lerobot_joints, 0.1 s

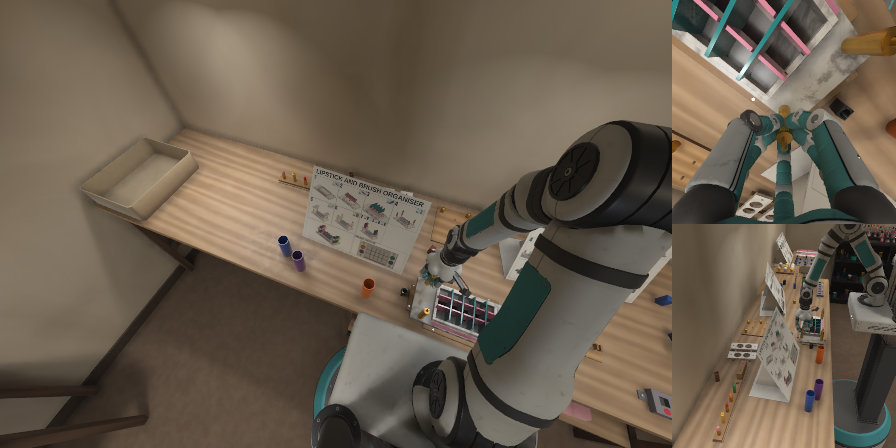R joints -3 28 135 -1 18 -74, 420 18 879, 0 0 -100, 22 98 0, 14, tips 0 -14 147, 15 -4 146, 10 12 147, -9 13 147, -14 -4 146. Torso joints 742. Base. Camera 7 213 1676, 52 20 -83, 36 -93 0
{"j1.pos": -2.8, "j2.pos": 27.5, "j3.pos": 134.6, "j4.pos": -0.6, "j5.pos": 17.5, "j6.pos": -73.9, "grip.pos": 9, "thumb_x.pos": 0.0, "thumb_y.pos": -14.2, "thumb_z.pos": 147.0, "index_x.pos": 14.6, "index_y.pos": -4.4, "index_z.pos": 145.7, "middle_x.pos": 9.5, "middle_y.pos": 12.5, "middle_z.pos": 146.8, "ring_x.pos": -9.2, "ring_y.pos": 12.7, "ring_z.pos": 146.6, "little_x.pos": -14.2, "little_y.pos": -4.1, "little_z.pos": 146.4, "t1.pos": 742.3, "forward.pos": 0.0, "left.pos": 0.0, "turn_left.pos": 0.0}

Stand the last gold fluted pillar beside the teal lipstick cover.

{"j1.pos": -2.5, "j2.pos": 27.9, "j3.pos": 134.4, "j4.pos": 0.6, "j5.pos": 17.6, "j6.pos": -48.5, "grip.pos": 0, "thumb_x.pos": -1.0, "thumb_y.pos": -2.2, "thumb_z.pos": 140.7, "index_x.pos": 2.7, "index_y.pos": -0.3, "index_z.pos": 138.7, "middle_x.pos": -1.8, "middle_y.pos": -0.6, "middle_z.pos": 136.8, "ring_x.pos": -1.4, "ring_y.pos": -3.8, "ring_z.pos": 136.6, "little_x.pos": 0.7, "little_y.pos": 2.9, "little_z.pos": 136.4, "t1.pos": 742.1, "forward.pos": -0.1, "left.pos": -0.1, "turn_left.pos": 0.0}
